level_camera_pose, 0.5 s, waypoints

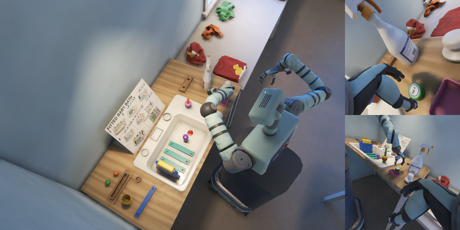R 547 1388 961, -11 90 -42, -97 0 24, 56, tips 13 5 105, 18 73 105, 4 73 106. L 185 1456 911, 0 100 0, 71 0 -70, 58, tips 12 -4 105, 18 -74 106, 3 -75 105. Base. Camera 1597, -7 88 47, 100 8 0
R637847490489590458403500524056t500500500i500500500m500500500 L546864478500600500571500430058t500500500i500500500m500500500 B500500500

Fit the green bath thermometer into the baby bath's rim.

L546874478501600500572500431051t500495500i500504500m500505500
